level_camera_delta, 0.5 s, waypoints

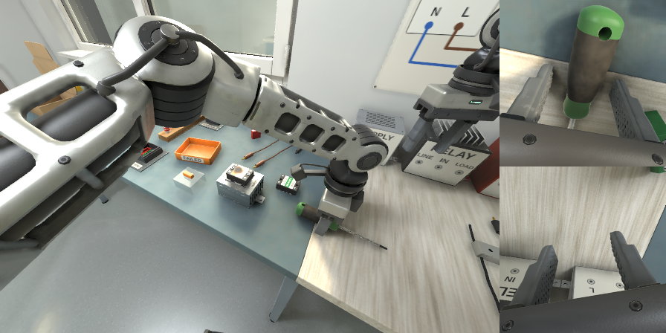R 381 228 320, 0 100 0, -99 0 11, 54. L 177 382 236, 0 100 0, 49 0 87, 58. Base. Head 6 42. Camera 397, 0 67 74, 100 0 0

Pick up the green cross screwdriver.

R500501500 L500499500500500500442 B500500500
